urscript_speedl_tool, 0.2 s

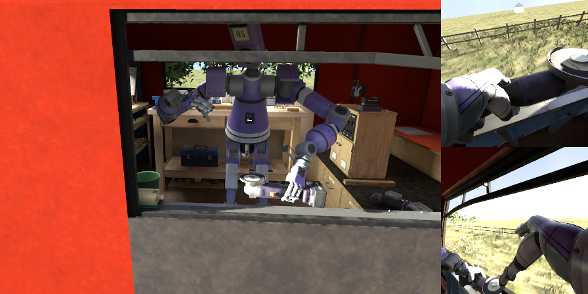R -44 195 1183, 77 58 -26, 14 -55 -82, 96, tips 15 -12 123, 21 106 124, 4 106 125, -13 107 122. L 270 520 1077, -43 90 6, 4 -5 100, 16, tips 13 -34 122, 21 -73 124, 4 -57 123, -12 -62 120. Base. Camera 1293, 0 28 96, 100 -1 0

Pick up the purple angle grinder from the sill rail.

speedl(in_tool([0.000, 0.000, 0.000, 0.00, 0.00, 0.00]), a=5) # right
rq_move(0) # right
set_thumb([0.000, 0.000, 0.000]) # right
set_index([0.000, 0.000, 0.000]) # right
set_middle([0.000, 0.000, 0.000]) # right
set_ring([0.000, 0.000, 0.000]) # right
speedl(in_tool([-0.039, -0.028, 0.082, -0.02, -0.02, 0.01]), a=5) # left
rq_move(253) # left
set_thumb([0.000, 0.000, 0.000]) # left
set_index([0.000, 0.000, 0.000]) # left
set_middle([0.000, 0.000, 0.000]) # left
set_ring([0.000, 0.000, 0.000]) # left
set_base([0.000, 0.000, 0.00])
